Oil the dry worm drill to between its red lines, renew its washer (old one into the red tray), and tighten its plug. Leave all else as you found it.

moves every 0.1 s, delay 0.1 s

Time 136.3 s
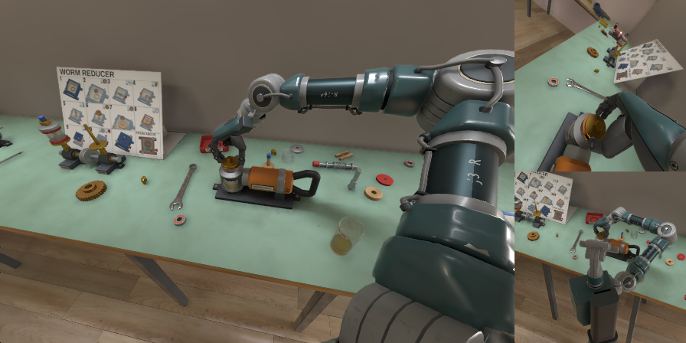C543 R482584357499600500404499528044t515517624i523576626m506575625r490541560l478541554e578525315 E470542

R500499498500488500500t500498500i500502500m500502500
R500500498500481500500t500496500i500503500m500503500
R500500498500467499500t500493500i500506500m500507500r500500502l500500502e489523515
R500499499500454500500t501495500m500506500r500500503l501498503
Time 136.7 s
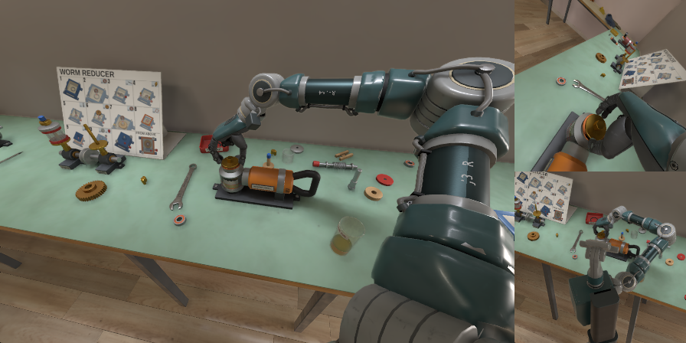C543 R482584356500600500401500511049t514515624i523579625m506578625r490541560l478541554e577528317 E470542

R499500500499446500500m500504500l501499504
R498499499500444500500r500500502l501499503
R498499498500443500500r500500502
R500499498500443500500r500500502l500500501e447499515
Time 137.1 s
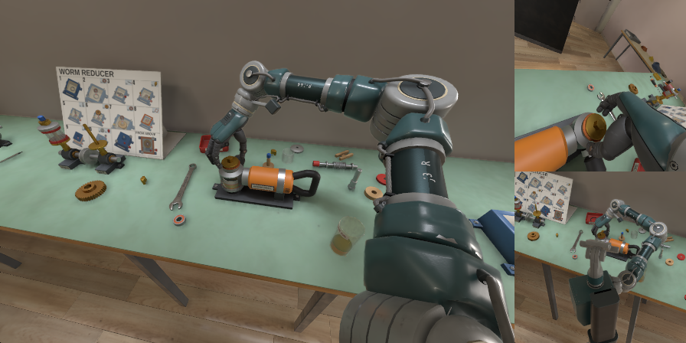C543 R482584356500600500418500443059t515510624i523584625m506584625r490541563l479539558e564535325 E470542

R500499499500443500500l500500501
R500499499500444500500r500499501
R500500498500447499500r500499501
R500500499501451499500e459485497
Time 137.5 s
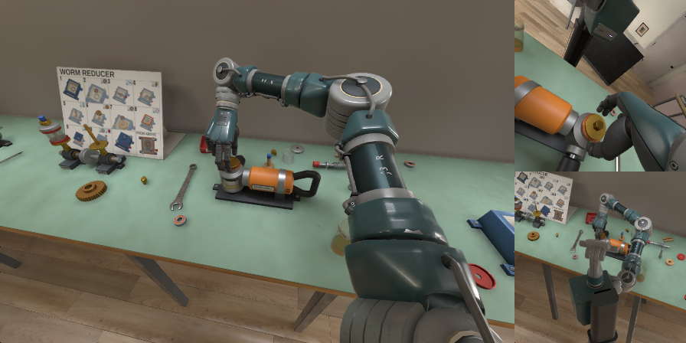C543 R482585356499600500486499401059t515510624i523584625m506584625r490541565l479539559e544536331 E470542

R500499499501450499500e459467489
R500497499501447499500e463462485
R500498499501445499500e475472487
R501499499500444500500
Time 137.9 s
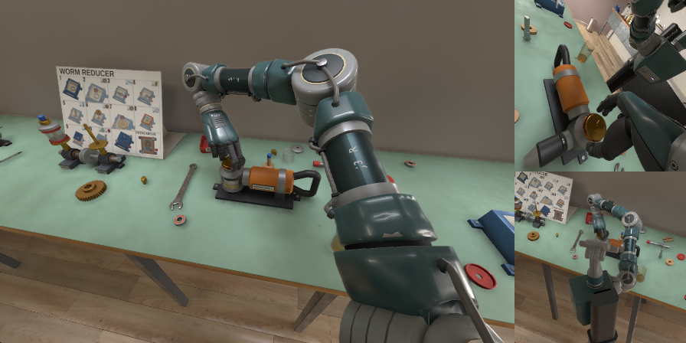C543 R482585356499600500557500418059t515510624i523584625m506584625r490540566l479539559e528526327 E470542

R501500499500443500500
R501500499500443500500e508486494
R499499499500444500500
R499499498500444500500
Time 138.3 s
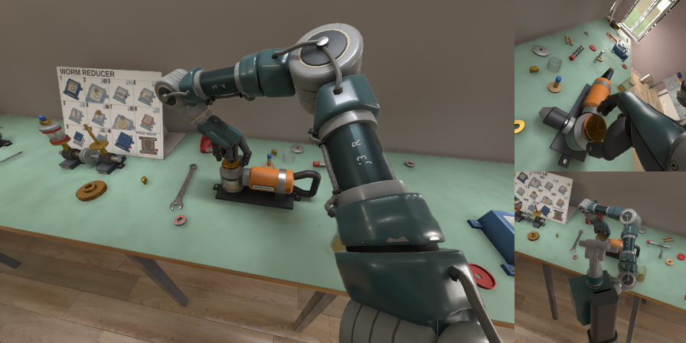C543 R483585356500600500599500486059t515510624i523584625m506584625r490540566l479539559e528519324 E470542

R499499498500444500500
R500500499500444500500
R500499499500449500500
R500499498500458500500
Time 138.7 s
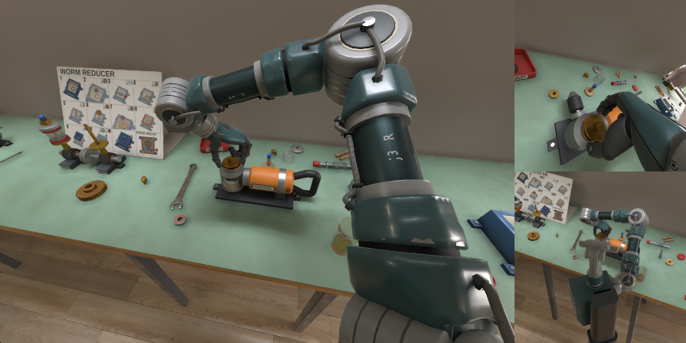C543 R483585357500600500578500563059t515510624i523584625m506584625r490540566l479539559e540515323 E470542

R499500498500468500500t500506500i500495500m500495500
R499502498500478500500
R499502498500487500500m500495500
R500501498500494500500t500504500i500495500m500495500
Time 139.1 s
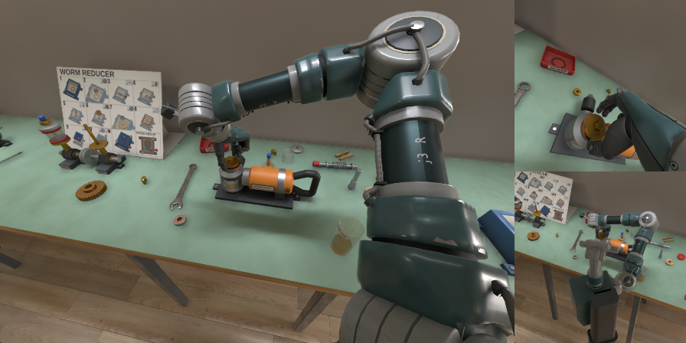C543 R482585356500600500538500592052t515513624i523580626m506580625r490540566l479539559e552517322 E470542

R500500499500497500500t500504500i500495500m500495500
Rt500499500i500495500m500495500
Rt500508499m500497499
Rt501525495i499489498m500490497r500500498l500500498
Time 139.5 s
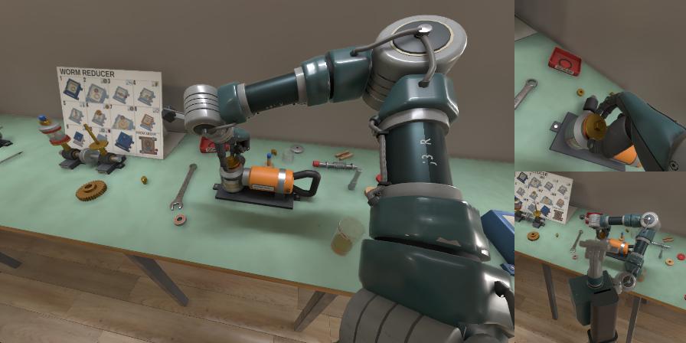C543 R482585356500600500532500595047t516514624i524577626m506576625r490540566l479539559e554517322 E470542

Rt503541488i498482496m499483494r500500497l501500497
Rt504543485i498479494m499481493
Rt504544484i498477494m499478492r500500497l501501497
Rr500500497
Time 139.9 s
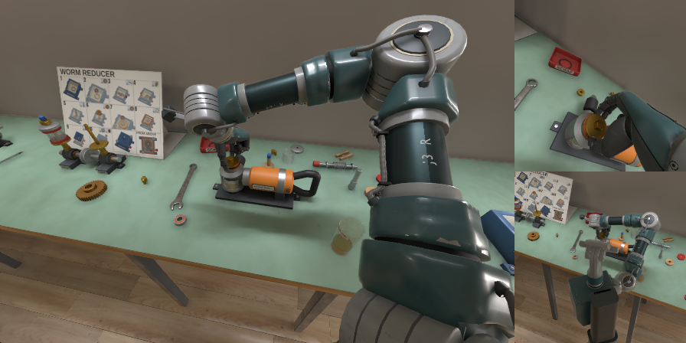C543 R482585356500600500532500595043t515518624i524575625m506576625r490540563l479539557e554517322 E470542

R500500499l500500498
Rr500500497l500500498
R500501499501502500500
R500501499501505500500r500501497l500501498
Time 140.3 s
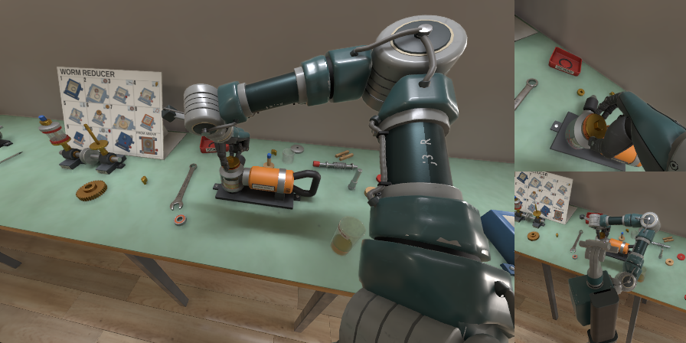C543 R482585356500600499532501595042t515518624i525575625m505576625r490540560l479540554e554517322 E470542

R500502499501509500500
R500502499500515500500
R500502499500523500500t506543484r500501499l500501498
R501503500500532499500
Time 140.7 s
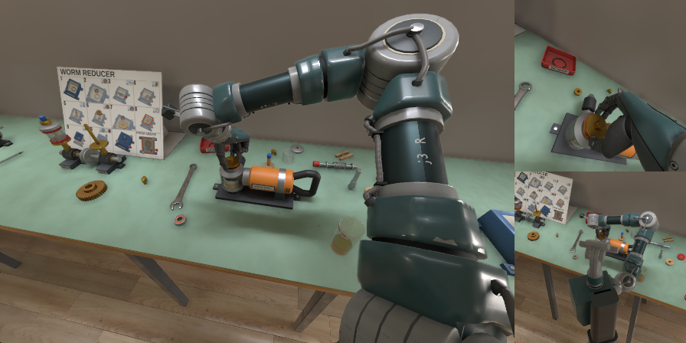C543 R482585357499600500544500590042t514518624i525575625m506576625r490541557l478541552e551517322 E470542

R501503500501541499500e465499504
R501503499501547499500t507543484r499501499
R501504499500549499500
R501504499500550499500
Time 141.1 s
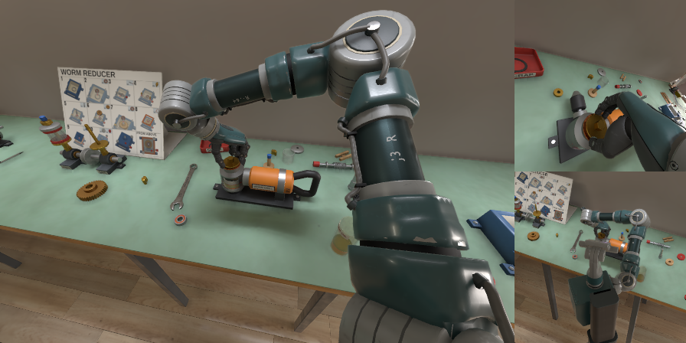C543 R482585357499600500584500554042t513518624i525574625m506575625r490542557l478541551e539517324 E470542

R500504499500551499500e474512504
R500504499501551500500e479513504
R500504499501550500500e486515505
R500504499500550499500t509544484i496478494r500501500e491516506
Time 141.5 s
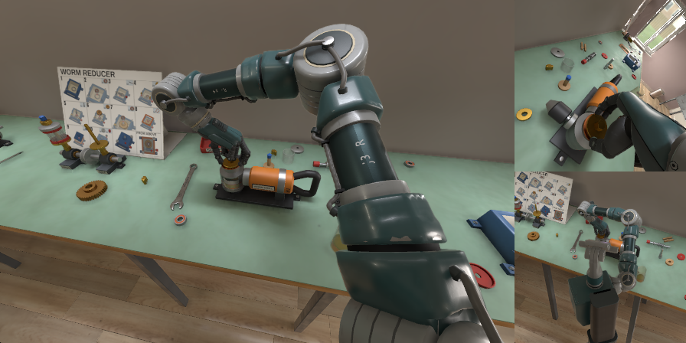C543 R482585357500600500599500485042t513518624i525574625m505576625r490542556l478542551e528520326 E470542

R500504499500550499500e496514506
R500504499500550500500e503511505
R500504499500548500500
R500505499500546500500
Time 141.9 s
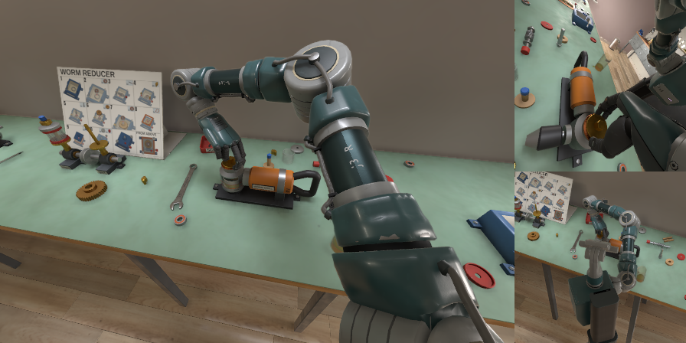C543 R482585357500600500565500424042t514518624i524575625m505576625r490543556l478542551e527525327 E470542

R500505499500545499500
R500504499500544499500
R500505499500544500500t509544483
R500505499500544500500e539506500
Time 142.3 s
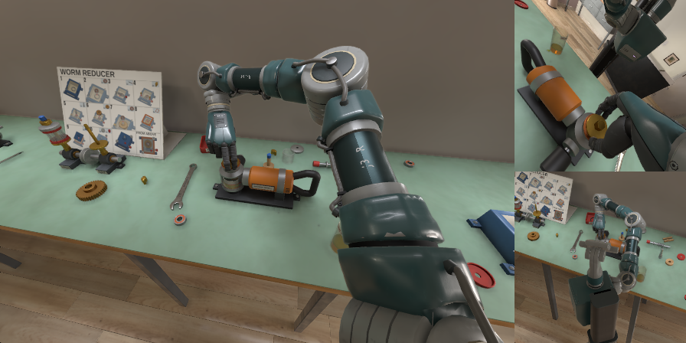C543 R482585357500600500507500400042t514518624i523575625m505575625r490543556l478542551e535527329 E470542

R500505499500545500500e543511500
R500505499500545500500e545509496
R501505498500544500500e545507492
R501505499500544500500e544507490
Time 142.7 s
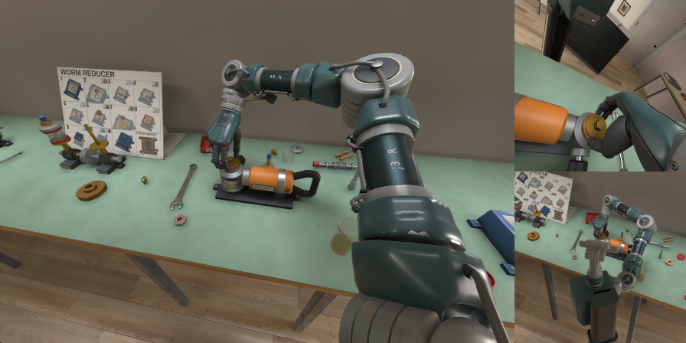C543 R482585357500600501447500415042t516518624i523575625m505575625r490543556l478542551e552528327 E470542

R500505499499544500500e541505488
R500505499500545500500e539506487
R499500499500497500500e498501501
Rt519541484i496476493
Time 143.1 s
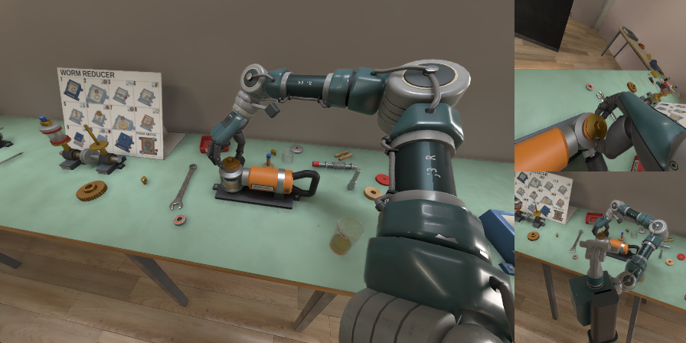C543 R482586357500600501408500461040t506520623i525575625m506575625r490543556l478542551e568530323 E470542

Rt518536487i497476493m501478492
Rt512533489i497479494m501484494
Rt510527493i497482496m501487495r500500501l501500501
Rt510522495i497485497m502489496r500499501l501500502
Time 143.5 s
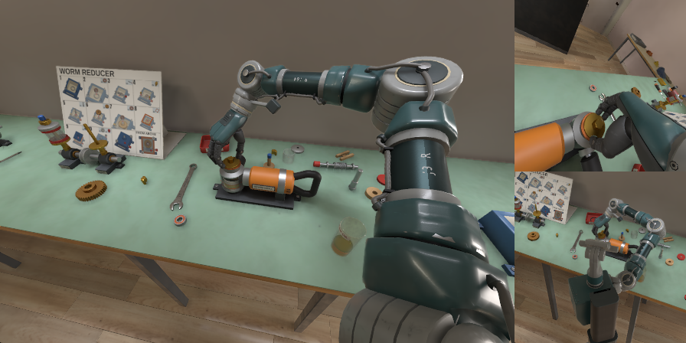C543 R482585357501600501417501445040t514520624i523576625m505574626r490543556l478542551e564529323 E470542

Rt510516497i498488498m502492497r500499502l501499502
Rt508511499i499491499m502495498r500499502l500499502
Rt506506500i500494500m501497499r500499503l500499503
Rt506508499i500494499r500499503
